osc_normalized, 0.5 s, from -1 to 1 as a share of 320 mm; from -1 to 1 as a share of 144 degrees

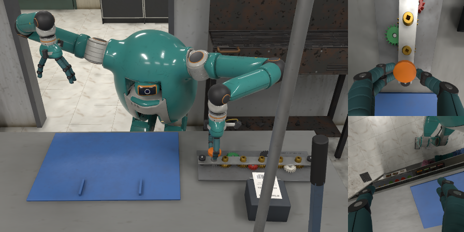R 301 -319 211, 0 0 -100, 0 100 0, 126, tips 0 -75 146, 12 74 147, -12 74 147. L 445 364 76, 0 0 -100, 97 23 0, 39, tips 0 27 145, 12 -29 146, -12 -28 146. Base. Camera 1439 471 902, -80 -21 -56, -25 97 0

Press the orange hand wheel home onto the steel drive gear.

[0.000, 0.000, 0.000, 0.000, 0.000, 0.000, -1.00, 0.000, 0.000, 0.000, 0.000, 0.000, 0.000, 0.000, 0.000, 0.000, 0.000, 0.001, -0.030, 0.000, 0.000, 0.000, 0.62, 0.000, 0.000, 0.000, 0.000, 0.000, 0.000, 0.000, 0.000, 0.000, 0.000, 0.000, 0.000]
